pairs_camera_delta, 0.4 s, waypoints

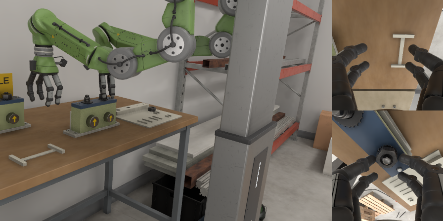R -253 -71 1308, 0 96 28, -31 -27 91, 38, tips 18 -27 146, 18 27 146, -18 27 146, -18 -27 146. L -419 -39 1046, -8 96 25, 82 21 -53, 70, tips 18 43 146, 18 -43 146, -18 -43 146, -18 43 147. Base. Camera 426, 9 -96 -25

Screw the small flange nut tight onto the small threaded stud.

R: position x=+0 y=+1 z=-7 rotation rx=-2.1 ry=+23.2 rz=+5.9 grip=-23 thumb thumb_x=+0 thumb_y=+19 thumb_z=-6 index index_x=+0 index_y=-27 index_z=-9 middle middle_x=+0 middle_y=-27 middle_z=-10 ring ring_x=+0 ring_y=+25 ring_z=-9 | L: position x=+0 y=+0 z=+0 grip=+1 thumb thumb_x=+0 thumb_y=+0 thumb_z=+0 middle middle_x=+0 middle_y=+0 middle_z=+0 ring ring_x=+0 ring_y=+1 ring_z=+0 | base forward=+0 left=+0 turn_left=+0.0
